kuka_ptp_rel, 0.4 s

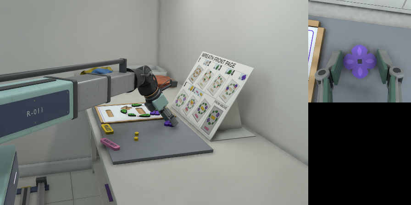R joints -47 86 139 140 -24 -59 45, 678 563 33, 56 10 -82, 17 -98 0, 50. Torso joints 564. Base. Camera 253 -558 476, 29 91 -30, 95 -30 2

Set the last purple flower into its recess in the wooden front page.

PTP_REL {A1 -0.89, A2 1.73, A3 1.6, A4 1.6, A5 -0.25, A6 -2.14, A7 0.64}
GRIP(47.6)
